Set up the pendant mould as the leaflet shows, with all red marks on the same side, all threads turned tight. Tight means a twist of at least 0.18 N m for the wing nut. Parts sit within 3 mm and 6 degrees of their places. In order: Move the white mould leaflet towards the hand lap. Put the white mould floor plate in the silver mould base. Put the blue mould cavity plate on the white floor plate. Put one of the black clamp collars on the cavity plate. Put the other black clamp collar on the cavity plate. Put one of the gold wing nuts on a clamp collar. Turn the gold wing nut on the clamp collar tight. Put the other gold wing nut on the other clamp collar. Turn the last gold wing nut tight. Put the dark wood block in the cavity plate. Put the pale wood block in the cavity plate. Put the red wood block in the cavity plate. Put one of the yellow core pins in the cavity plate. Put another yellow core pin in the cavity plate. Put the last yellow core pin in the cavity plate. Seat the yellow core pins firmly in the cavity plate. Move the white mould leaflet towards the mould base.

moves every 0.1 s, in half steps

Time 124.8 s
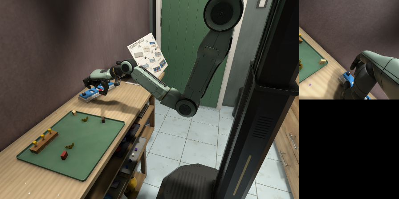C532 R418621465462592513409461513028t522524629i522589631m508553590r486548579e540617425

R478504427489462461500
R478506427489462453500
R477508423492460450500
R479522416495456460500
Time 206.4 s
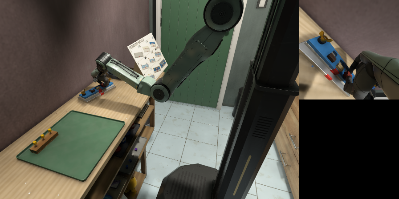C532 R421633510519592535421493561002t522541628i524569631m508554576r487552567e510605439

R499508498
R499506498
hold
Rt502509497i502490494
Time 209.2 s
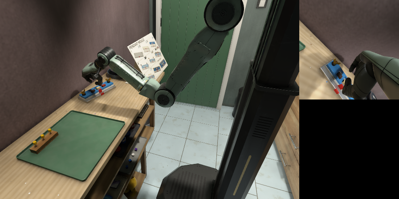C532 R412618485492594532409480537012t522535629i523578631m508552590r487549580e515608433

R466490385481456551500
R464496384485460537500
R459500381492462521500
R454502380496462514500
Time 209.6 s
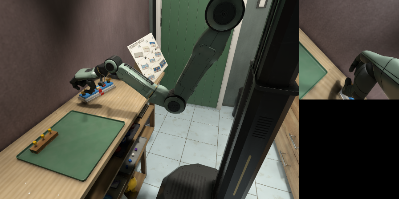C532 R402617458463591517409461511012t522535629i523578631m508552590r487549580e526613427

R454504380499464504500
R452504381506466485500
R448506380513470468500
R446506381520474460500
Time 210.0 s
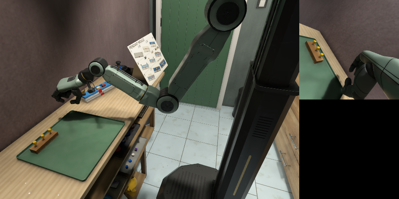C532 R392619432473595516404475486012t522535629i523578631m508552590r487549580e515610423

R449508382525478456500
R454514387521476468500
R461520395511474482500
R471524419503478491500
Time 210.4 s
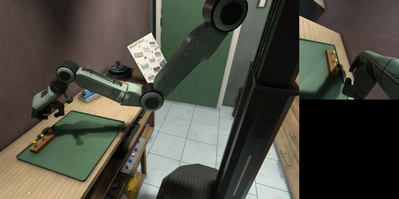C532 R383623409490596527406500467012t522535629i523578631m508552590r487549580e496599414

R479518444499484496500
R489512472498492501500
hold
hold
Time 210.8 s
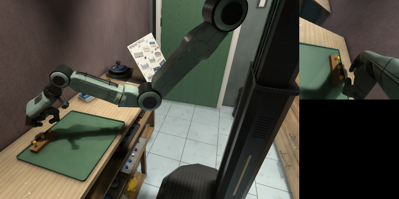C532 R381625403490596526407500462012t522535629i523578631m508552590r487549580e494596411

hold
R500500500
hold
hold
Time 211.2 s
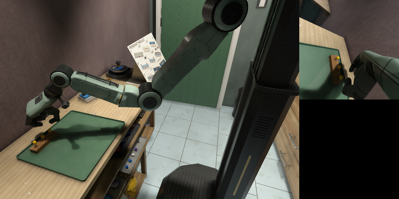C532 R381625403490596526407500462012t522535629i523578631m508552590r487549580e494597411

hold
R498520501
R498542501t500502500i500498500
R501548502i500498499m500500499
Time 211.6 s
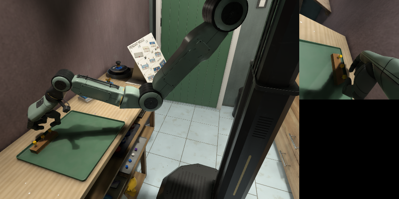C532 R381631403490596526407500462010t522536629i523577631m508552590r487549580e495597411

R501538502t500503499i500497499m500500497r500500497
R500522500t500499500i500499500m500500501r500499500
Rt500501500i500498500m500500499r500500499
R500500500t500499501i500501501m500500502r500500502
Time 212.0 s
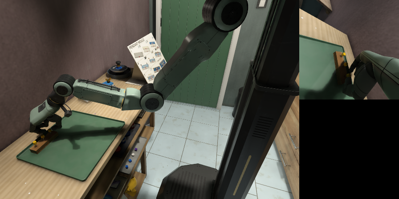C532 R381635403490596526407500462008t522537629i524575630m508552588r487548578e496598411

Rt500501500i500499500m500501500r500500501
Rt500502499i500497499m500500497r500500498
Rt500502500i500497500m500500501r500500501
Rt500504500i501496500r500500501
